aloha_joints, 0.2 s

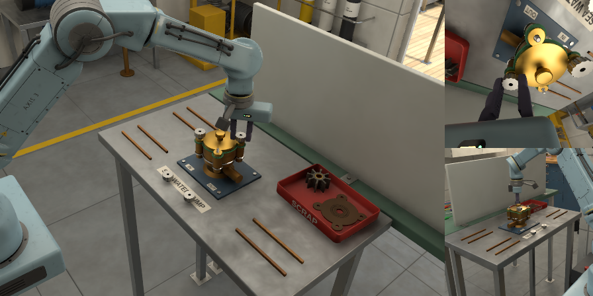R joints 21 36 4 79 -24 76 -80, 609 -184 117, 0 0 -100, -66 75 0, 24. Torso joints 478. Base. Camera 31 -811 717, 52 61 -60, 78 -63 4
[0.370, 0.633, 0.075, 1.387, -0.418, 1.324, -1.388, 0.34, 0.478, 0.000, 0.000, 0.000]

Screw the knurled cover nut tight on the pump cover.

[0.292, 0.644, -0.042, 1.369, -0.344, 1.331, -0.960, 0.21, 0.478, 0.000, 0.000, 0.000]
